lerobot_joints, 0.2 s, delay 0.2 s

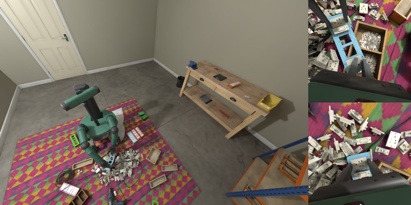R joints -7 81 21 59 -31 44 -112, 577 -29 63, 0 0 -100, -56 -83 0, 55. L joints 7 65 17 116 -30 -8 -41, 423 57 68, 12 -33 -94, -94 -34 0, 16. Torso joints 9. Base. Camera 1136 317 1864, -60 35 -72, 44 90 7
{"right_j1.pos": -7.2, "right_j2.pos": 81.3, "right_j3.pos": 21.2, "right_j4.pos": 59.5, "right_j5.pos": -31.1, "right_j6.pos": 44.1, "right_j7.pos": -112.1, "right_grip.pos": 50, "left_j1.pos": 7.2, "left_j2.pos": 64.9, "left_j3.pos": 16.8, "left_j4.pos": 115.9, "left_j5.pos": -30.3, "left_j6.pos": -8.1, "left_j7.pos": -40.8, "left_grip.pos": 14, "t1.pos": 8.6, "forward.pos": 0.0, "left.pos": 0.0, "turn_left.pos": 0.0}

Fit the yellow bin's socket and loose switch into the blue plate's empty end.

{"right_j1.pos": -7.9, "right_j2.pos": 83.3, "right_j3.pos": 22.5, "right_j4.pos": 55.1, "right_j5.pos": -31.7, "right_j6.pos": 46.6, "right_j7.pos": -116.6, "right_grip.pos": 41, "left_j1.pos": 4.7, "left_j2.pos": 64.7, "left_j3.pos": 15.3, "left_j4.pos": 116.3, "left_j5.pos": -26.8, "left_j6.pos": -10.0, "left_j7.pos": -38.4, "left_grip.pos": 14, "t1.pos": 8.7, "forward.pos": -0.2, "left.pos": 0.2, "turn_left.pos": 0.0}
